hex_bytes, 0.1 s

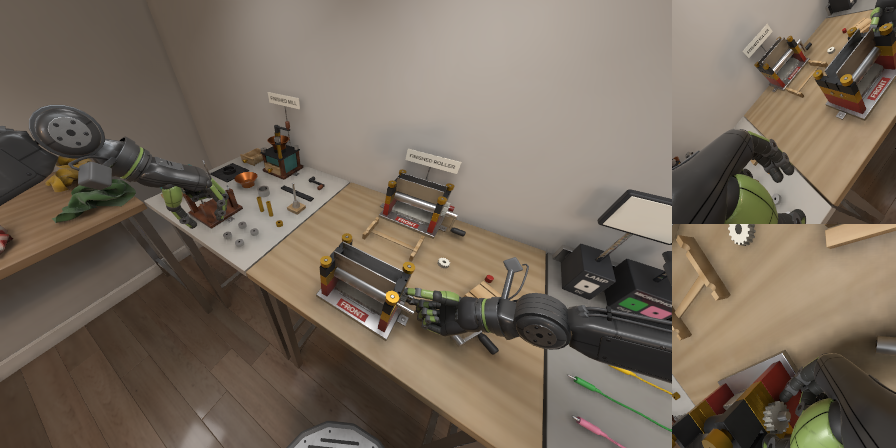R 165 470 277, -93 6 36, 15 97 21, 23, tips 15 21 124, 15 74 126, 6 43 74, -10 40 66, -21 39 59. L -273 316 369, 0 100 0, -82 0 -58, 36, tips 15 -21 125, 24 -72 125, 6 -73 126, -10 -41 66, -21 -39 60. Base. Camera 548, 0 67 74, 100 0 0

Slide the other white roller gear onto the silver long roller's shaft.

7E680376F800800800C408008008008008008008008008008008008008008008007FD8038018008008009E2800800800800800800800800800800800800800800800800800800
